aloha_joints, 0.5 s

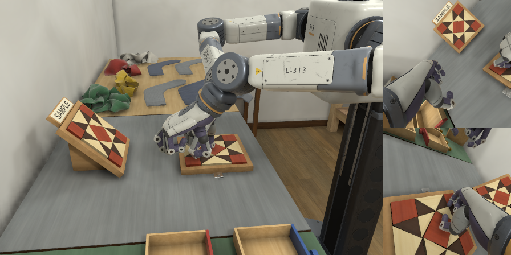R joints 85 10 -104 99 -129 52 -120, 485 129 20, -1 1 -100, 71 71 0, 14, tips 18 27 107, 18 66 108, 6 45 63, -10 43 56, -22 42 51. L joints 112 70 -119 112 74 -48 35, 550 308 123, 0 0 -100, -97 26 0, 30, tips 16 -16 107, 16 -78 107, 6 -43 74, -10 -40 66, -21 -39 60. Torso joints 649. Camera 587 899 475, -8 -90 -43, -100 9 0
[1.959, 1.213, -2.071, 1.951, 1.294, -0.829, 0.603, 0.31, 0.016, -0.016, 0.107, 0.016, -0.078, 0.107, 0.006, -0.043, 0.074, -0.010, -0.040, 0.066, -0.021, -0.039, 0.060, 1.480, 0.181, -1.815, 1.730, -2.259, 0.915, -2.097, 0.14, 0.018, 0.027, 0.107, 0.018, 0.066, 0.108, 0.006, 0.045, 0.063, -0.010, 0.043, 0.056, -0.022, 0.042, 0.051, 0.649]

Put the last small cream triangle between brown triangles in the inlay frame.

[1.959, 1.213, -2.071, 1.951, 1.294, -0.829, 0.602, 0.31, 0.015, -0.016, 0.107, 0.015, -0.078, 0.107, 0.006, -0.043, 0.074, -0.010, -0.040, 0.065, -0.021, -0.039, 0.060, 1.479, 0.181, -1.815, 1.728, -2.258, 0.915, -2.098, 0.33, 0.016, 0.016, 0.107, 0.015, 0.082, 0.107, 0.006, 0.044, 0.070, -0.010, 0.041, 0.060, -0.022, 0.041, 0.054, 0.649]
